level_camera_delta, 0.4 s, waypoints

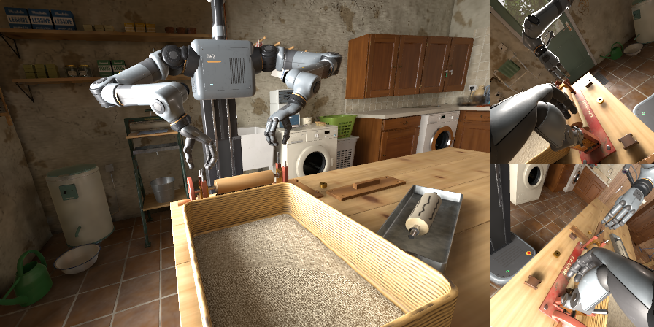R -165 198 711, -13 99 -5, 93 14 35, 33, tips 17 22 124, 26 72 125, 6 72 125, -15 71 121. L 110 152 798, -5 100 -2, 93 5 36, 33, tips 16 -22 123, 26 -71 125, 6 -71 125, -15 -71 121. Base. Camera 1163, -2 28 96, 100 6 0

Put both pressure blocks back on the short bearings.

R485570550500497496501t500500500i501500500m500500500r500500500 L494564569502501496499t500500500i500501500m500500500r500501500 B500500500
